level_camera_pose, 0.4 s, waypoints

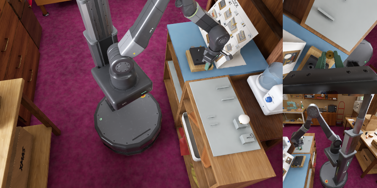R 348 934 754, 0 100 -1, -69 0 -73, 23. Base. Camera 1044, -3 85 53, 100 4 0
R587733439500600499431500427023 B500500500

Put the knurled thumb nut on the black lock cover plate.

R584734463500600500478500402001
